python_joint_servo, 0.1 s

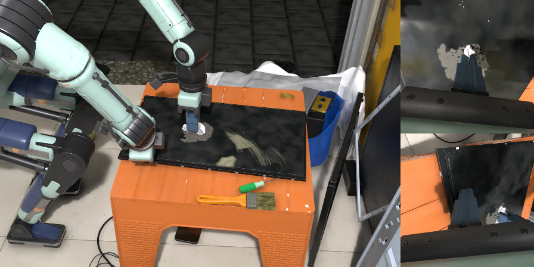R joints 19 49 13 99 18 27 -34, 358 -107 385, 0 58 -82, 0 82 58, 0. L joints -23 67 -9 62 -22 46 22, 458 -15 387, 0 0 -100, 17 99 0, 2. Torso joints 22. Camera 530 -934 1158, -4 75 -65, 100 6 0
right.servo_j([0.339, 0.847, 0.223, 1.720, 0.320, 0.466, -0.599])
right.gripper.move(0.000)
left.servo_j([-0.397, 1.166, -0.152, 1.084, -0.379, 0.805, 0.380])
left.gripper.move(0.002)
torso.move(0.022)

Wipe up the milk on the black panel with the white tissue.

right.servo_j([0.336, 0.856, 0.220, 1.715, 0.318, 0.460, -0.599])
left.servo_j([-0.334, 1.152, -0.142, 1.058, -0.377, 0.822, 0.311])
left.gripper.move(0.000)
